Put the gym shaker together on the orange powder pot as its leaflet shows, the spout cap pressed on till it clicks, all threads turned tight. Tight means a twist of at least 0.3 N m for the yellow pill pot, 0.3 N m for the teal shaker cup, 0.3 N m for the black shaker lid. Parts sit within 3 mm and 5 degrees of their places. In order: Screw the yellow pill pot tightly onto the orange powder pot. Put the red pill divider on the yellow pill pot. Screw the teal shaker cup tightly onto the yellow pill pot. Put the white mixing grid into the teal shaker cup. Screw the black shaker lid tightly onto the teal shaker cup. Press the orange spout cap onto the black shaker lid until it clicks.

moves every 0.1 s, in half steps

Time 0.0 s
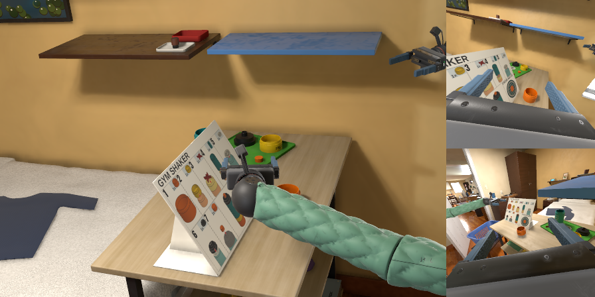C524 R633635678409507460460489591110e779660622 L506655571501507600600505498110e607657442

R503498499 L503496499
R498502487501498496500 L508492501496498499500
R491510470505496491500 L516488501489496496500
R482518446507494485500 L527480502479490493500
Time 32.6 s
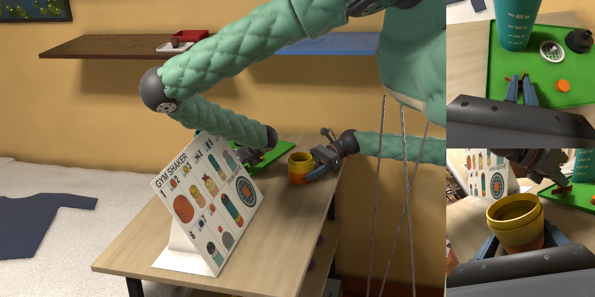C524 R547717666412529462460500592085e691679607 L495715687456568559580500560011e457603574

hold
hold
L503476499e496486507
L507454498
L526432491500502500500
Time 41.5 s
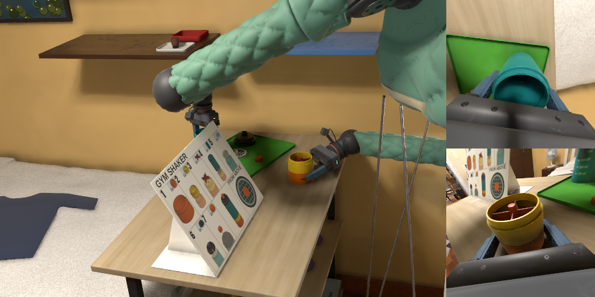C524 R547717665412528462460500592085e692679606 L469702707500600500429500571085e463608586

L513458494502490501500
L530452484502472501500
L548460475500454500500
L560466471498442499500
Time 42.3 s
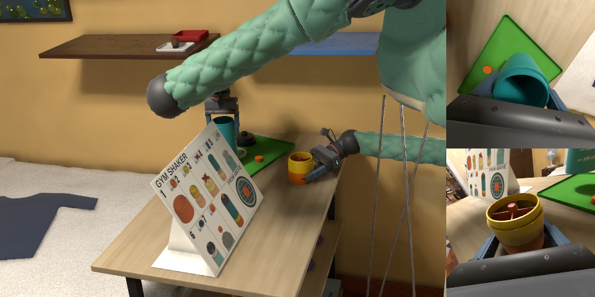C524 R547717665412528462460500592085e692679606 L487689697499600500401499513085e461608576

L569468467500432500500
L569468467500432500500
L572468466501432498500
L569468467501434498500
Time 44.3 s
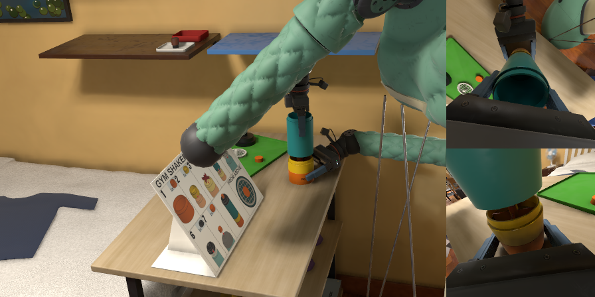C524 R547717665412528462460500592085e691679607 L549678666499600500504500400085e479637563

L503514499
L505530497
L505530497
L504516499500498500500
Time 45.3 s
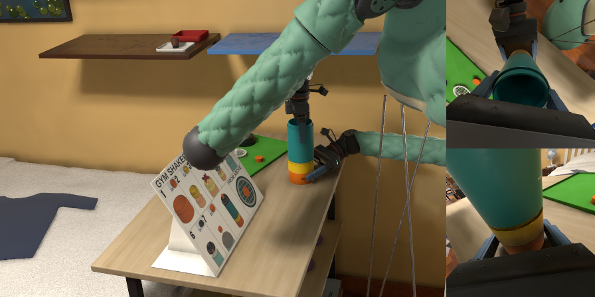C524 R547717665412529462460500592085e691679607 L549683666500600501504501400085e480639561

L503488497
L505488497
L505490497
L505496497
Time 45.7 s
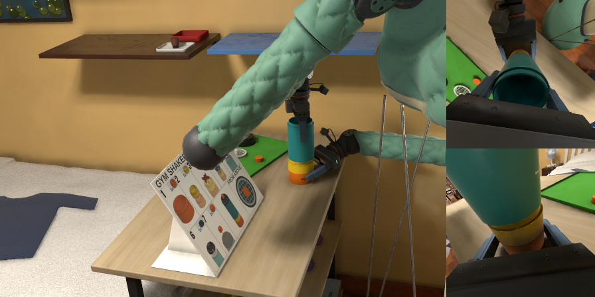C524 R547717665412529462460501592085e691679607 L549682666500600500504500400085e480639561

L503504499
L503506499
hold
hold
L502500501
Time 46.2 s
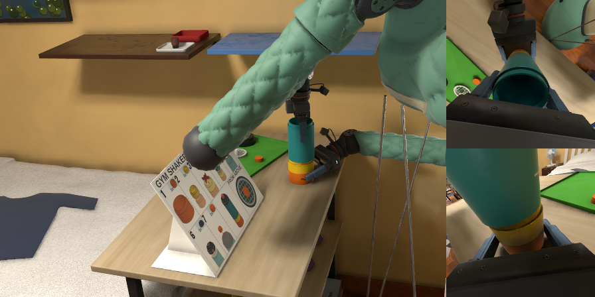C524 R547717665412529462460501592085e691679607 L550683666500600501504501400085e480639561

L502494501
hold
L502494501
L502496501
L502498501
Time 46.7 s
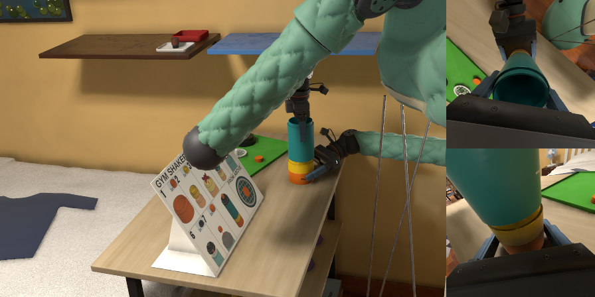C524 R547717665412529462460501592085e691679607 L549682666500600500504500400085e480639562

L504504499
L504506499
hold
L503500499
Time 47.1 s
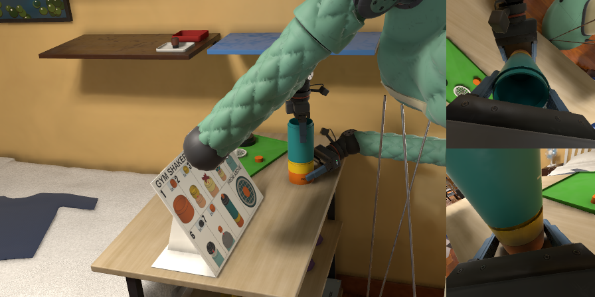C524 R547717665412529462460501592085e691679607 L550683666500600500504500400085e481639562

hold
hold
L503494499
L503490499
L503488499
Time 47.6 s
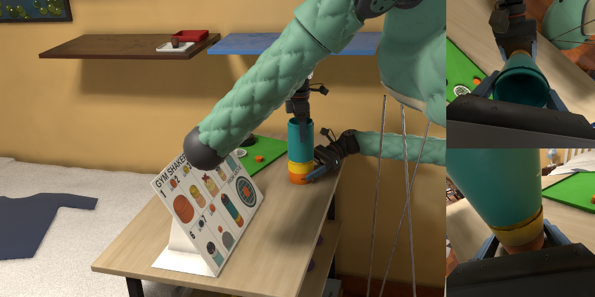C524 R547717665412529462460501592085e691679607 L549682666500600500504500400085e481639562

L504492499
L504498499
L504500499
L503504499
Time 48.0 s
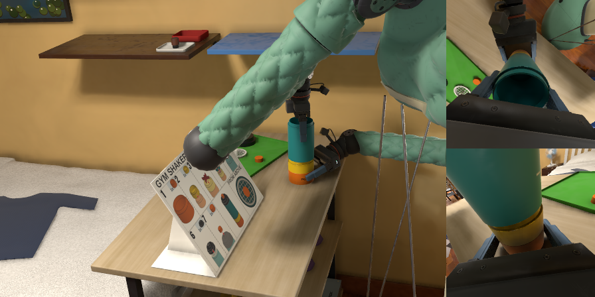C524 R547717665412529462460501592085e691679607 L550683666500600500504500400085e481639562

L503504499e496496505
L503502499
hold
L503500499
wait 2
L501500498
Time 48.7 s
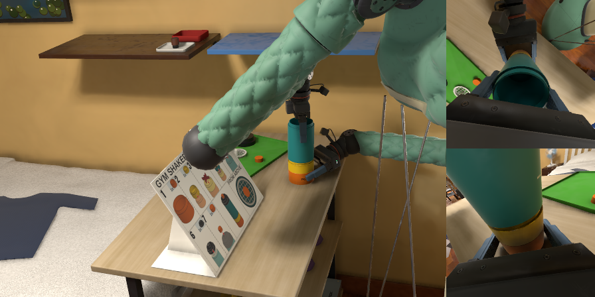C524 R547717665412529462460501592085e691679607 L550683666500600501504501400085e480639562

L498500499
L496500499
L496500499497500501500
hold
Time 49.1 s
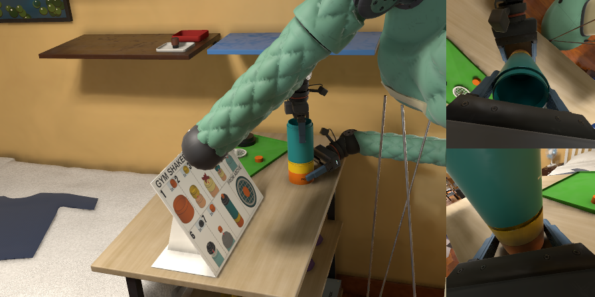C524 R547717665412529462460501592085e691679607 L549683666501600500504500400085e480639561

hold
hold
L503500499499522502500
L503500499499548502500
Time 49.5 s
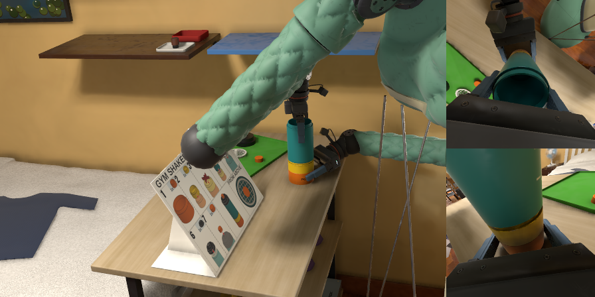C524 R547717665412529462460501592085e691679607 L549683666501600500494500400085e479638562

L503502499499580502500
L503502499499606502500e461448532
L501502498499620502500
L501502498500622500500
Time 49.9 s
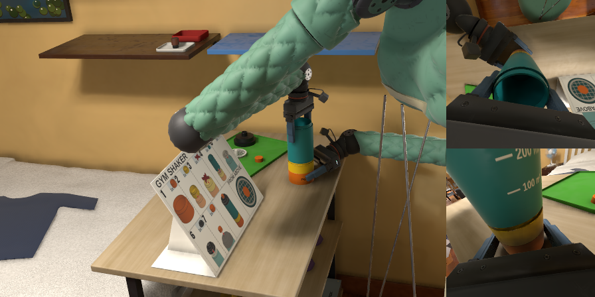C524 R547717665412529462460501592085e691679607 L549684666500600500428500430085e472629567

L503502499500624500500
L503502499500624500500e468446536
L503502499500624500500
L503502499500620500500
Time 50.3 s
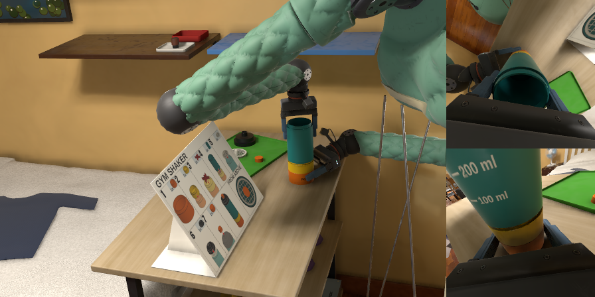C524 R547717665412529462460501592085e691679607 L549684666500600499401500510085e466618573

L503502497502622501500
L501502496500622500500e478450531
L501502498500622500500
L501502498500624500500
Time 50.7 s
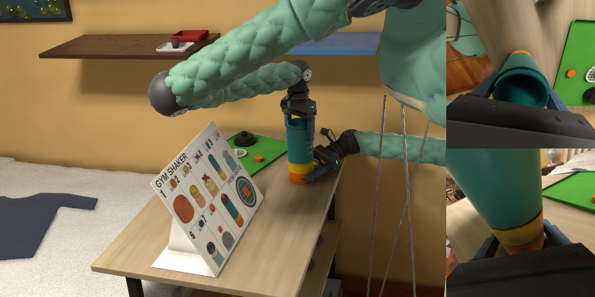C524 R547717665412529462460501592085e691679607 L549684666500600500443500582085e461608579

L503502499500622500500
L501502498500622500500e487450534
L501502498498624499500
L501502498498624499500
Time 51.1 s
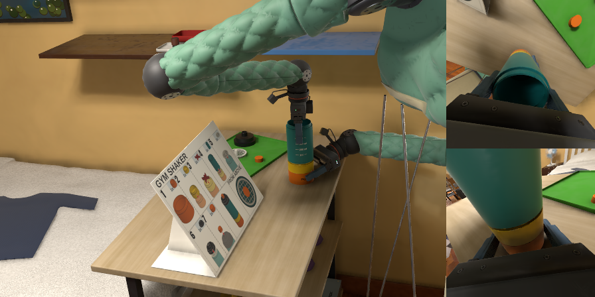C524 R547717665412529462460501592085e691679607 L549684666500600500526500597085e458598585

L501502498500620500500
L501502498500622500500
L501502498499624502500e495452541
L503502499499622502500
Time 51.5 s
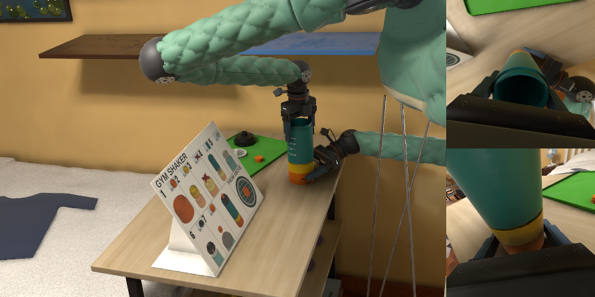C524 R547717665412529462460501592085e691679607 L549684666500600500590500543085e457589591

L503502499499622502500
L501502498500622500500
L501502498500620500500e502452539
L503502499500616500500
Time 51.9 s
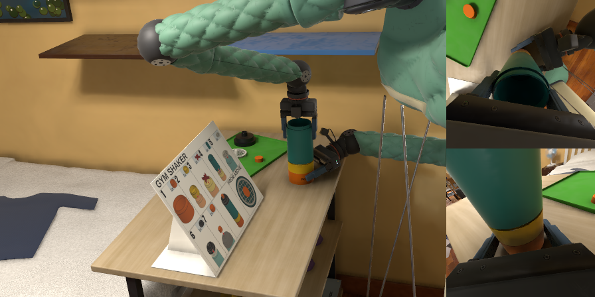C524 R547717665412529462460501592085e691679607 L549684666500600500592500460085e456579598

L503502499499584502500
L503500499500548500500
L503500499500528500500
L503500499500524500500
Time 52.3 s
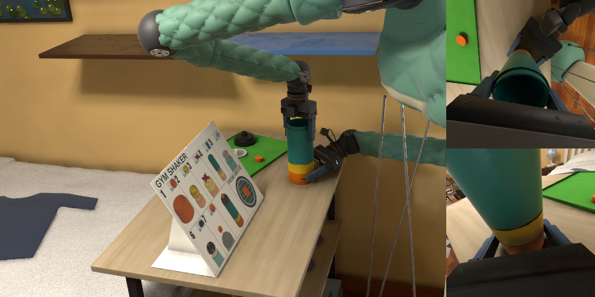C524 R547717665412529462460501592085e691679607 L549684666500600500572500431085e456574602

L503500499500524500500
L503500499500524500500e505486516
L504500499500524500500e513460540
L506502500500524500500e523418572
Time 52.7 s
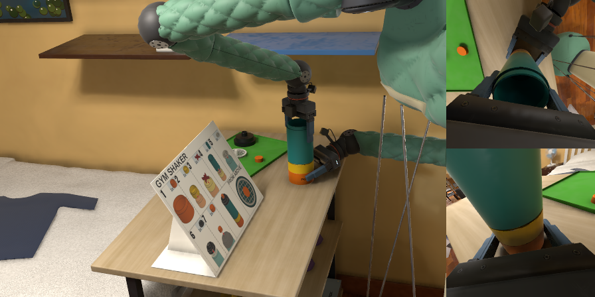C524 R547717665412529462461501592085e691679607 L549684666500600500559500419085e457569605

L506502500500524500500e541378603
L506502500500524500500e558364615
L503500499499518502512e559390597
L501500498
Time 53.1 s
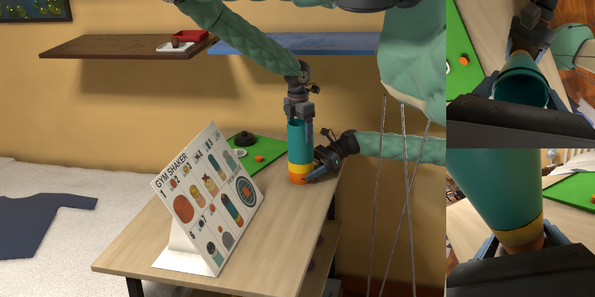C524 R547717665412529462461501592085e691679606 L549685666500600500547500412085e466545625

hold
L499500496
hold
hold
